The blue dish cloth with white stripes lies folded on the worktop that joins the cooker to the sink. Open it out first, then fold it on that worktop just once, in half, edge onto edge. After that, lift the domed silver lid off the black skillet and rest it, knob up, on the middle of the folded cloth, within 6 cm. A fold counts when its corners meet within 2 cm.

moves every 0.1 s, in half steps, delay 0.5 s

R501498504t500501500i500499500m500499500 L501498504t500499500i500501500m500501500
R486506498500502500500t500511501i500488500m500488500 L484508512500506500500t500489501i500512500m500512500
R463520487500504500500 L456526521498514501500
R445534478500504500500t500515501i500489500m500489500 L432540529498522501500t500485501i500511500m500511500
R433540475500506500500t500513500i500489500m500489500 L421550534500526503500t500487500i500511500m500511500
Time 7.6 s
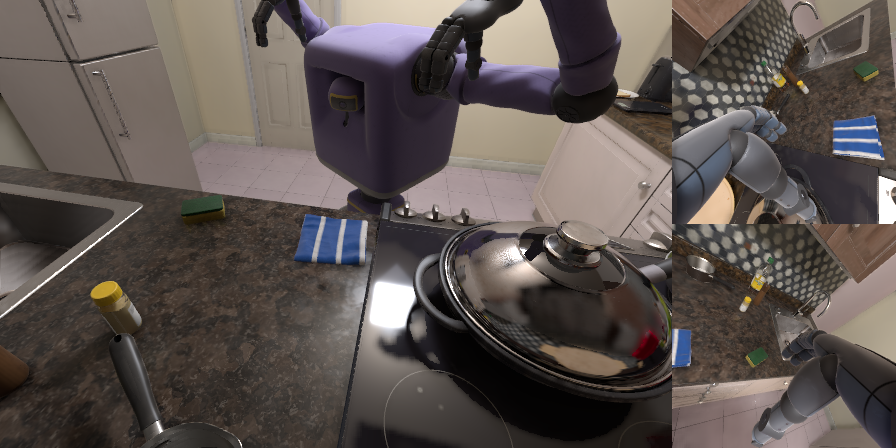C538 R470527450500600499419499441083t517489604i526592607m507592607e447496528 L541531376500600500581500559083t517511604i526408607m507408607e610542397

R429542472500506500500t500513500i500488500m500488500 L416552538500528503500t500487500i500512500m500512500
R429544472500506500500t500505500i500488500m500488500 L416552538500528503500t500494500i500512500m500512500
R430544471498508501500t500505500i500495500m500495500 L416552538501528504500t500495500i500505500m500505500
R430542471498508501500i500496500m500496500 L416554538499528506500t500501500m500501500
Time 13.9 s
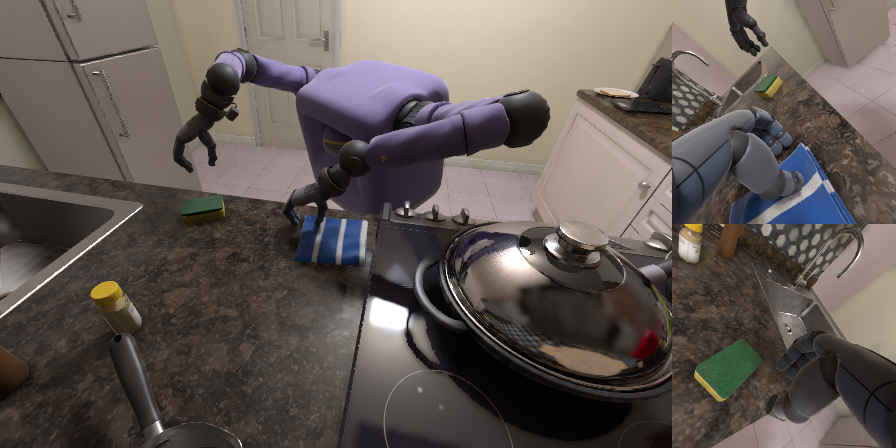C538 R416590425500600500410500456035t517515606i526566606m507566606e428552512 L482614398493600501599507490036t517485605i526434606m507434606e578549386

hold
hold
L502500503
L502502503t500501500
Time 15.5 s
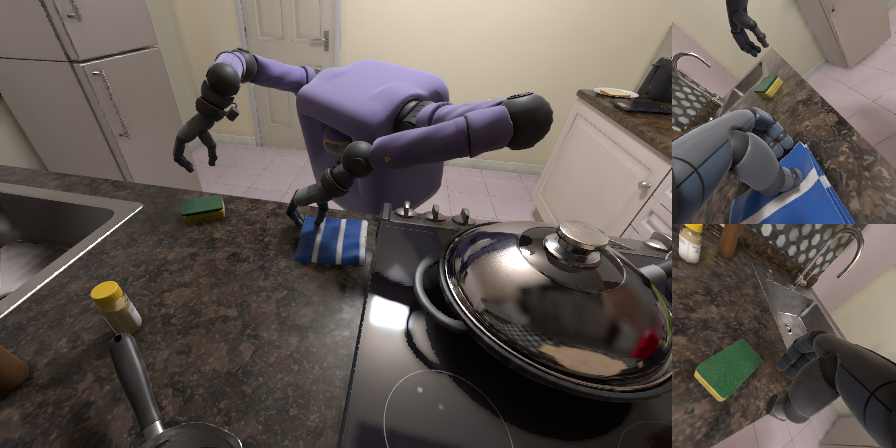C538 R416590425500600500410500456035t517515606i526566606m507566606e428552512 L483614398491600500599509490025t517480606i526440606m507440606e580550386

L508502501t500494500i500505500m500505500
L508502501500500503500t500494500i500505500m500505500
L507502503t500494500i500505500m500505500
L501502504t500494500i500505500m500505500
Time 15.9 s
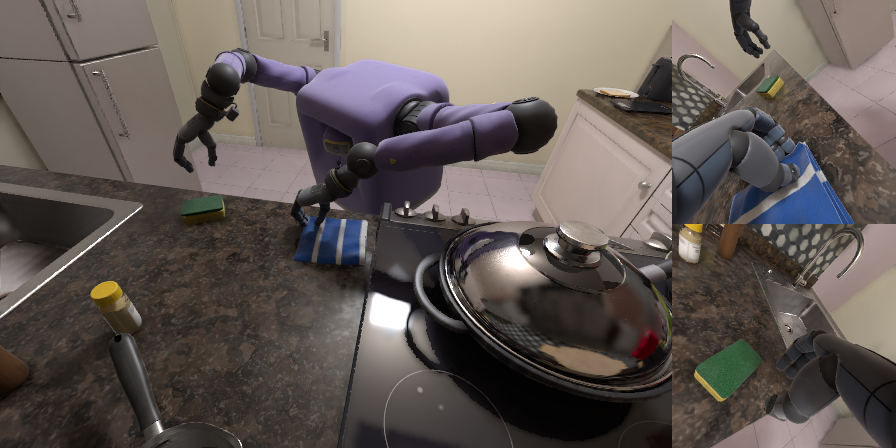C538 R416590425500600500410500456035t517515606i526566606m507566606e428552512 L484614398489599500599511491013t517475606i526446606m507446606e583553386

L484502512500494500500t500493500i500506500m500506500
L465502523500488500500t500497499i500507499m500507499
L448502535500484500500t501484494i500510495m500507497
L438502540500480500500t503469487i500520489m500513494
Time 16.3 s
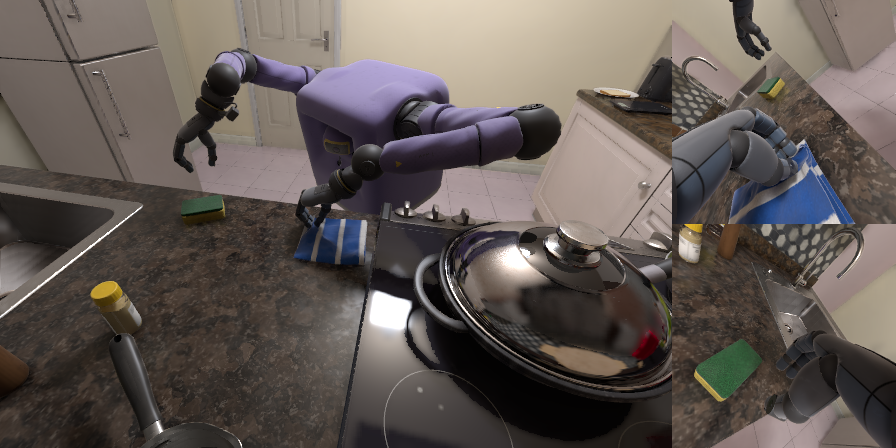C538 R416590425500600500410500456035t517515606i526566606m507566606e428552512 L485614397486599501599514491002t517469606i526452607m507452607e586555387

L430502536500478500500t505459479i500525483m500516491e405480494
L425500526501474502500t505460480e403496496
L422500514501468502500e402496501
L420500506500464503500e401498507
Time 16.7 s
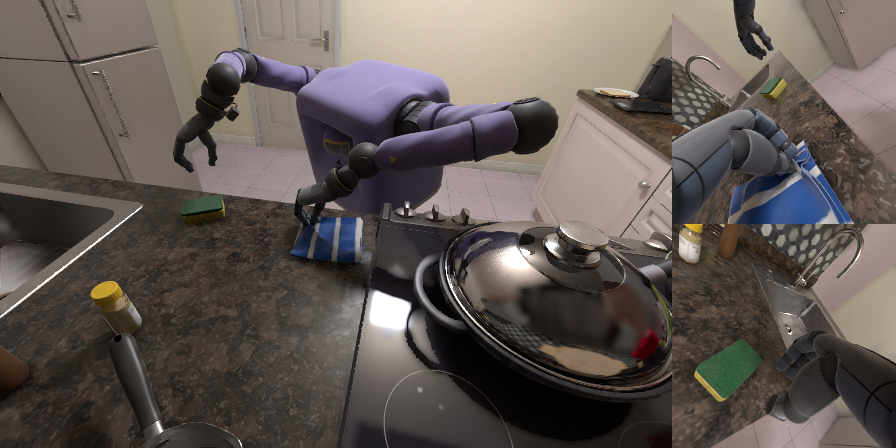C538 R416590425500600500410500456035t517515606i526566606m507566606e428552512 L482614399486599500599514495000t516468607i526455608m507455608e581551387

L423500499500464503500e407504510
L433494492500468500500e426514506
L463472487500492497500e472506503
L498446484499518496500
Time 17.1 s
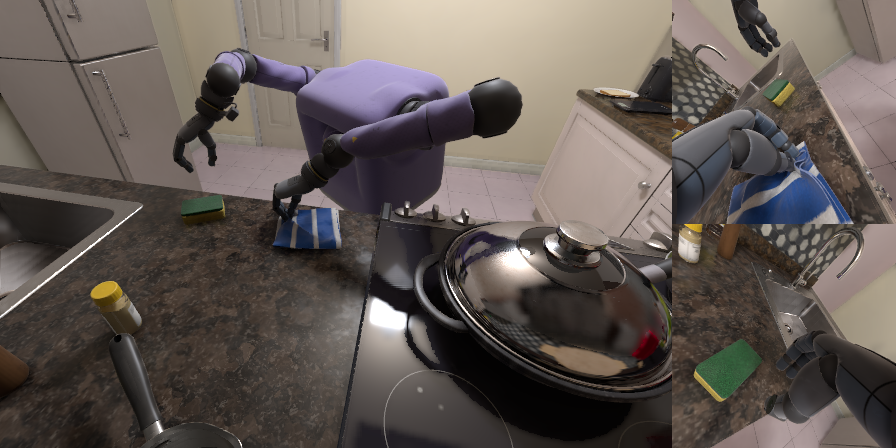C538 R416590425500600500410500456035t517515606i526566606m507566606e428552512 L468614405487599498599513510000t517465607i526456608m507456608e562544386

L519428482499530496500
R507496500 L524428478501534494500
R527504483500496500500 L528440470501536494500
R550510464500494500500e526526457 L533456464501536494500
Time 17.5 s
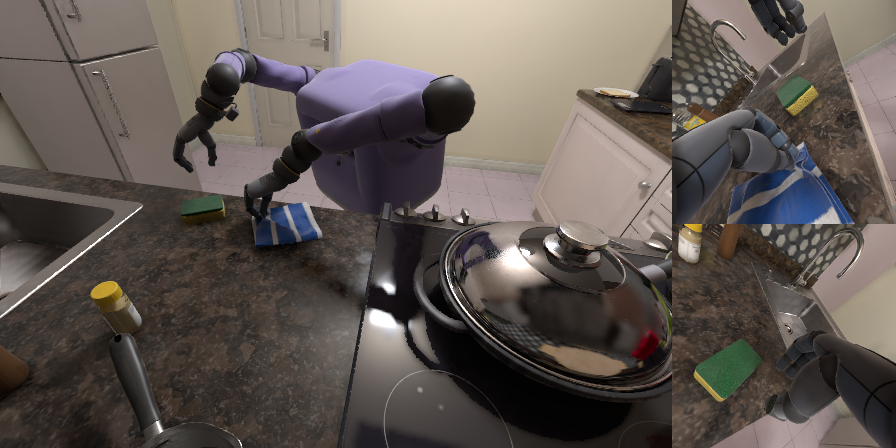C538 R416590425500600500410500456035t517515606i526566606m507566606e428552512 L452614404487599495593514534000t518463606i526457608m507457608e544545387

R570512450500492500500e539528448 L539470458500536493500i500522485
R578514447500490500500e549520445 L541482454500536493500
R581518444499488498500e556518445 L544488449498536494500
R576524445500486497500e561524444 L546492445499536496500
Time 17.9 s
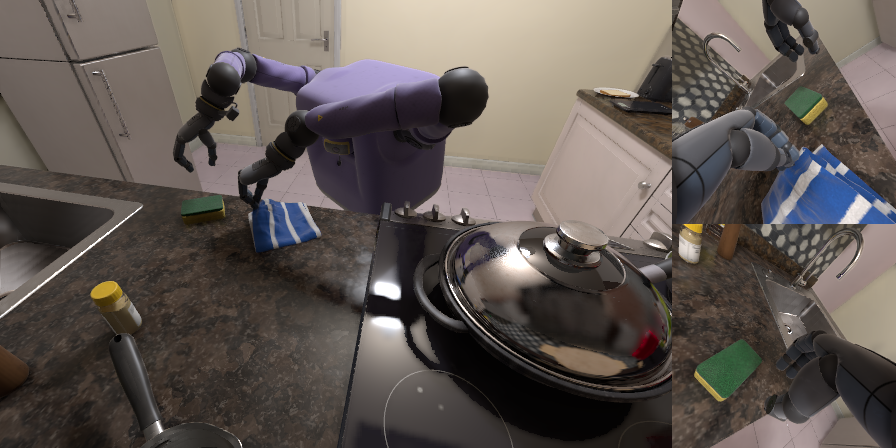C538 R416590424500600500410500456035t517515606i526566606m507566606e428552512 L453601400490599497598510517000t517460606i526459607m507459607e552541388

R562538453502488499500e555532453 L546494445499536496500
R548548463500492500500 L543496447498534494500
R528546477497494500500 L536494457498526494500
R515538490 L527494469499520496500
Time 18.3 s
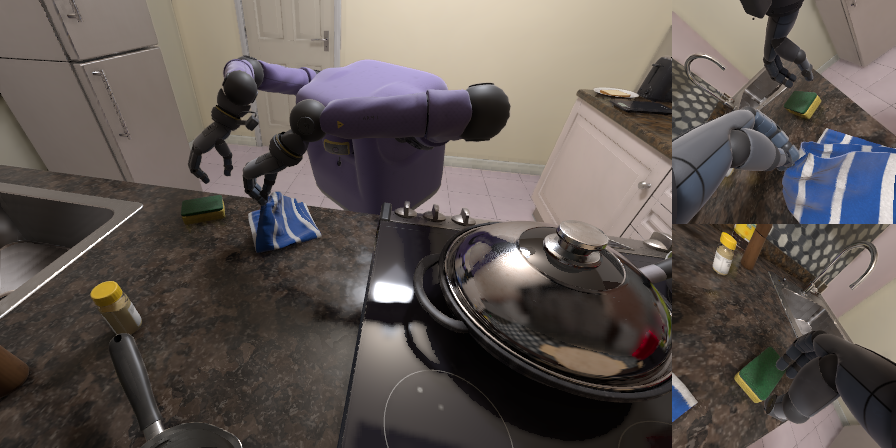C538 R430593415500600501413500451035t517515606i526566606m507566606e436556502 L461594390494600499600506492000t517460606i526459607m507459607e561547385

R506520498500498500500 L514496485499512498500
L505498497
R501498504
hold
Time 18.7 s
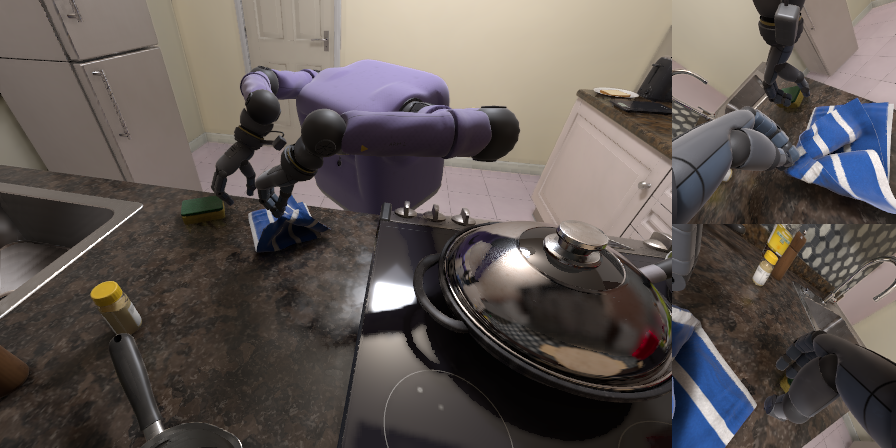C538 R444601404501600502417502444035t517515606i526566606m507566606e447561493 L471594377498600500595502467000t517460606i526459607m507459607e565554382

Lt500504500i500497500m500497500
hold
L501496504
Lt500499499i500501499
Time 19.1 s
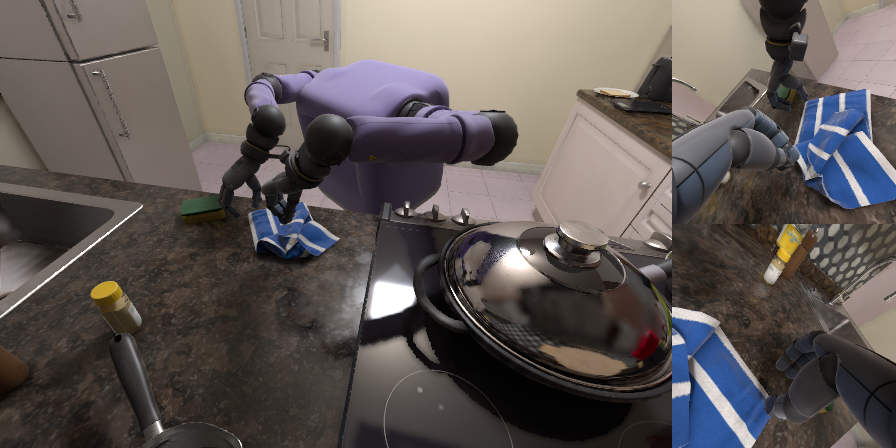C538 R446607402501600501419502442035t517515606i526566606m507566606e449564491 L475593373500600500591500458000t517460606i526459607m507459607e565556382

Lt501491497i500506497m500503498
Lt501492497i500505497
Lt500497499i500502499m500501499
Lt500499499i500501500m500500499
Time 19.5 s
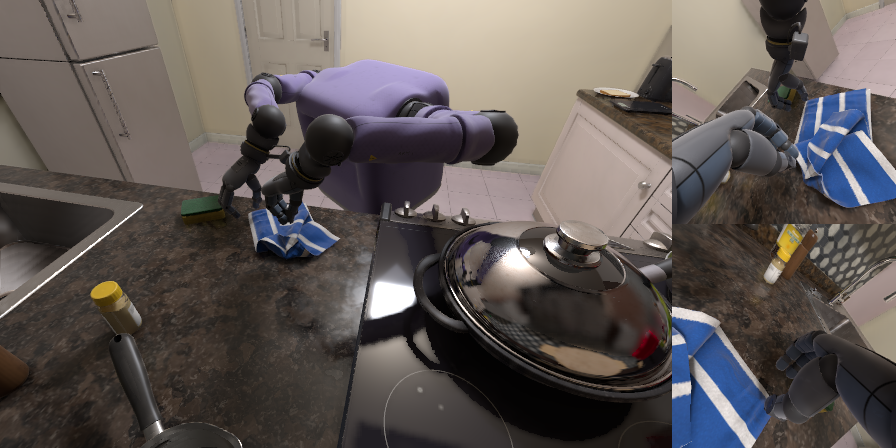C538 R446607402501600501419502442035t517515606i526566606m507566606e449564491 L475594373500600500591500459000t517463606i526456607m507456607e565556382

Lm500500499
Lm500501500
Lt500497499i500501499
hold
R507492503500492500500 L510498503500490500500t499500500i500498500m500498500
R517486503500482500500 L523502505500476500500t499510501i500489501m500490501
R522484504500476500500 L535502507499468498500t499520500i500483500m500479501
R525484504500474500500 L535502507499466498500t500521500i500480500m500484500
R526484501499474498500 L535504507500464500500m500487499
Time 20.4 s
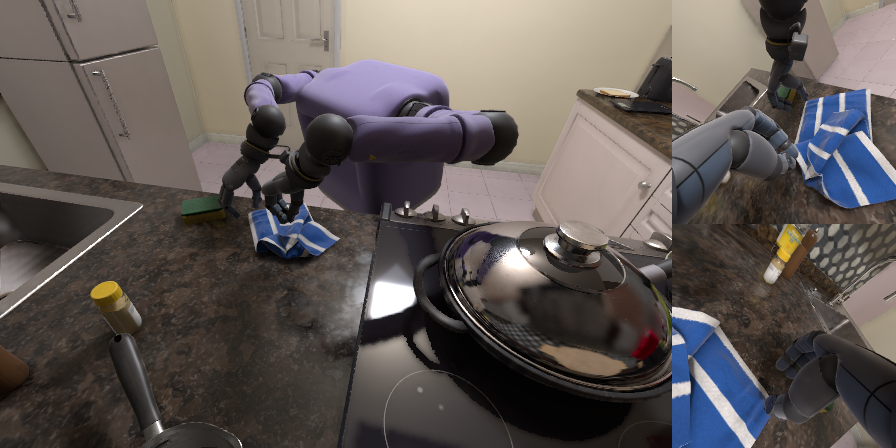C538 R446607402501600501419502442035t517515606i526566606m507566606e449564491 L475593373500600499591500459000t517464605i526456606m507456607e565555382

R526486501499474498500 L535504507500464500500
R528488502500474500500 L535502507500464500500
R531492502500474500500 L535502507500466500500t500501500i500499500
R534494503499474498500 L535504507500466500500
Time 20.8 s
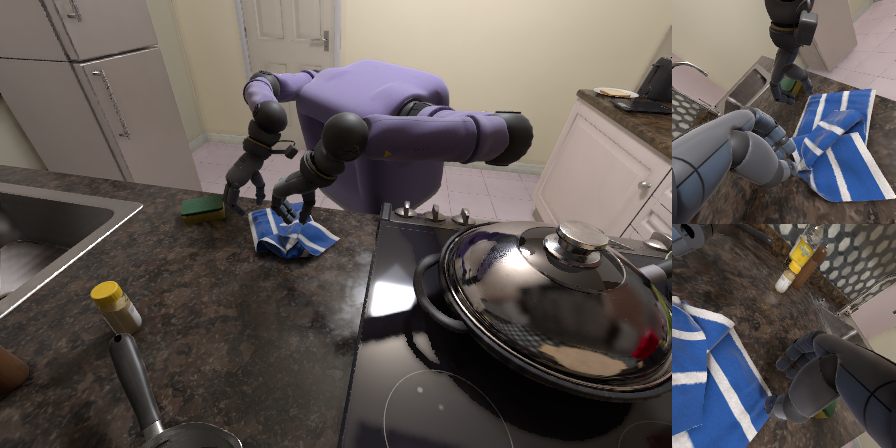C538 R449605402501600502427502431035t517515606i526566606m507566606e447563492 L480594373500600499597500475017t516475606i526443607m507443607e572556382

R537496503502474499500 L535504507500464500500
R540500501502474499500 L535502507500464500500
R544504500503474498500 L536502506499464498500
R546506502503474498500 L535504507499466498500
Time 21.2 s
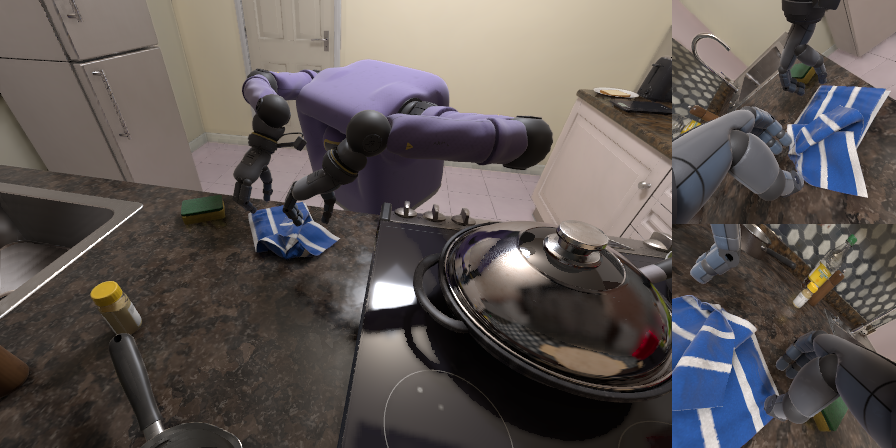C538 R455602402501600502442502419035t517515606i526566606m507566606e445562493 L487595375500600500600500502036t516486605i526434607m507434607e582559384

R546506502502474499500 L535504507500466500500
R541506502502478499500 L535502507500466500500
R534506503502482499500 L535502507500466500500
R521502502502490499500 L523500505500476500500
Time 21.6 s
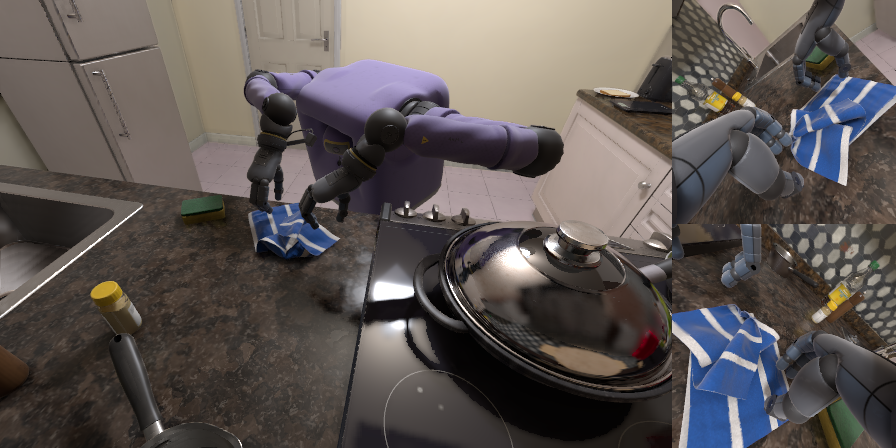C538 R463603401501600503459503409035t517515606i526566606m507566606e445563494 L495597376499600500596501528037t516486605i526434607m507434607e590564386

R510500503500496500500
R502498503 L502498503
hold
hold
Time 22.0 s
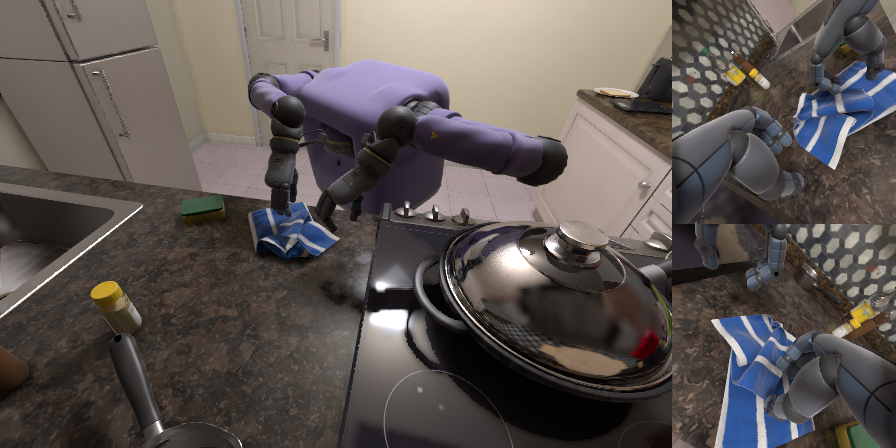C538 R473605401501600506476506403035t517515606i526566606m507566606e447564492 L502598377500600499586501551037t516486605i526434607m507434607e596570388

L500496503500498500500
R500498503500498500500
R498502504502490499500
R498506504502480499500
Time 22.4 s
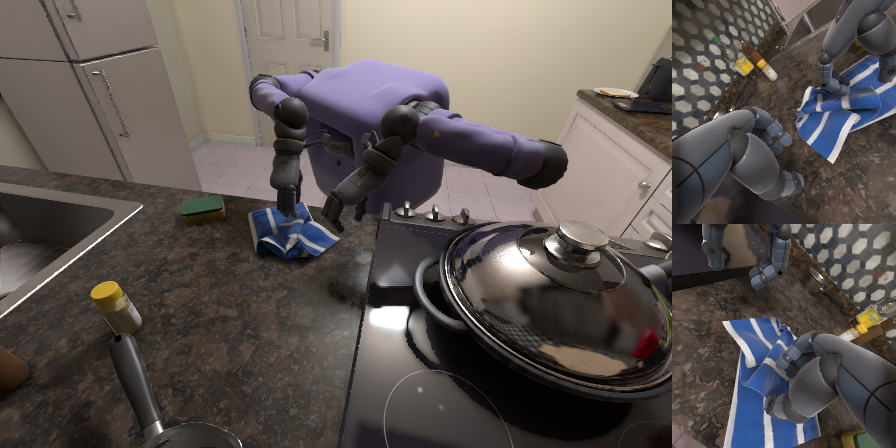C538 R474605401501600506479506402035t517515606i526566606m507566606e448565492 L504598377500600500582501557037t516486605i526434607m507434607e597572389

R495508503502476499500
R495508503500476500500
R498508504500484500500 L502496503
R498508504
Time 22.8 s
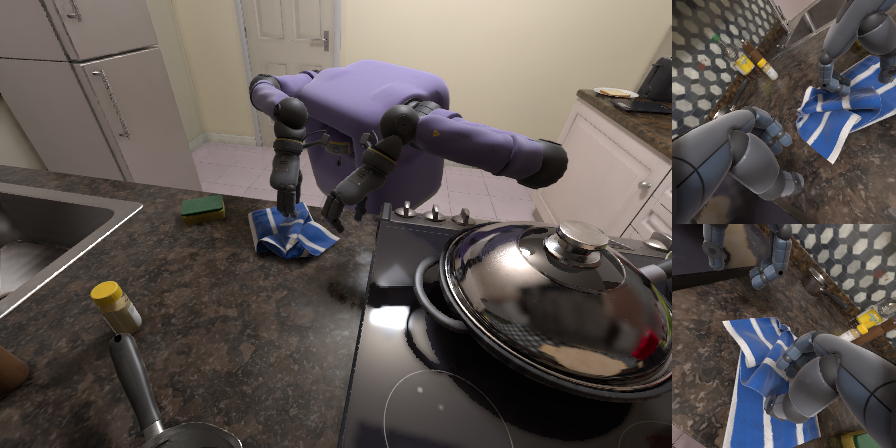C538 R474605401501600506481506402035t517515606i526566606m507566606e448565491 L504598377500600500581500558037t516486605i526434607m507434607e597571388

R500508503
R501508504
R501508504
R500508503
